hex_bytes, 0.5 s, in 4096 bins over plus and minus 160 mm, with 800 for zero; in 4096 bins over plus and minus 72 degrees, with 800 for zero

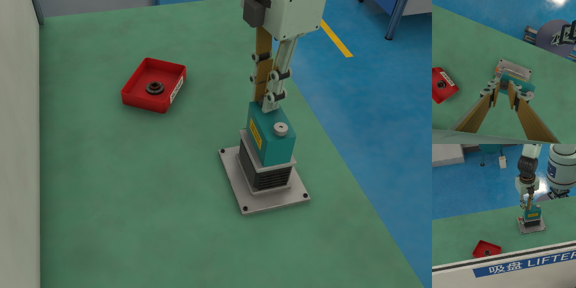R 115 532 632, 0 100 0, 48 0 -88, 24. Base. Camera 732, 3 73 68, 100 -3 0

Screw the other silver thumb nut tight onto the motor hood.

8007FF80E801805CE6FFF800800800
